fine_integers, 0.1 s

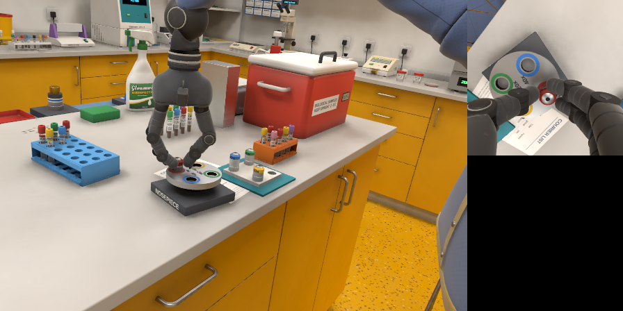R 664 26 85, 0 0 -100, 89 45 0, 15, tips 0 -19 176, 15 10 176, -15 26 180. Base. Camera 298 658 380, 34 -87 -36, -91 -40 10
66432,2553,8548,-16405,-26757,43,1466,0,-1912,17589,1517,1039,17594,-1517,2568,18000,0,0,0

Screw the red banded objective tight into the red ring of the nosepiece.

66609,2364,8938,-10481,-29577,38,2450,0,-2612,17589,1517,2139,17594,-1517,2768,17900,-5,-3,2
